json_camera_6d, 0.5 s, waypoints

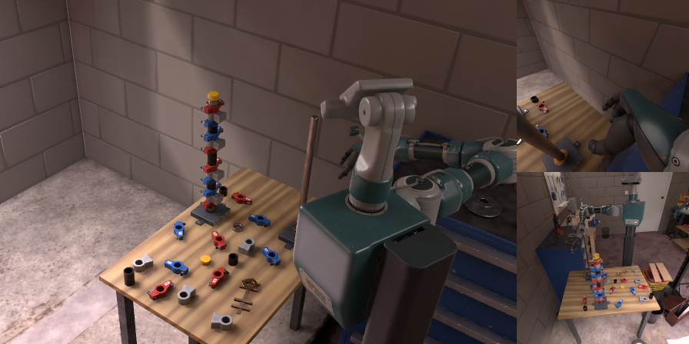R 265 -12 1791, -55 63 55, 17 -56 81, 42, tips 15 7 124, 15 85 125, 6 43 74, -10 41 66, -21 39 60. Base. Camera 1248, 6 -82 -57
{"arm": {"position": [0.265, -0.012, 1.791], "rotation": [-0.820, -0.539, -0.195, 0.171, -0.556, 0.813], "gripper": 0.042, "thumb": [0.015, 0.007, 0.124], "index": [0.015, 0.085, 0.125], "middle": [0.006, 0.043, 0.074], "ring": [-0.010, 0.041, 0.066], "little": [-0.021, 0.039, 0.060]}, "base": [0.000, 0.000, 0.000]}

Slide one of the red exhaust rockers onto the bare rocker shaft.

{"arm": {"position": [0.267, -0.012, 1.794], "rotation": [-0.820, -0.539, -0.194, 0.171, -0.554, 0.815], "gripper": 0.042, "thumb": [0.015, 0.008, 0.124], "index": [0.015, 0.086, 0.125], "middle": [0.006, 0.044, 0.074], "ring": [-0.010, 0.041, 0.066], "little": [-0.022, 0.039, 0.059]}, "base": [0.043, -0.073, 0.134]}
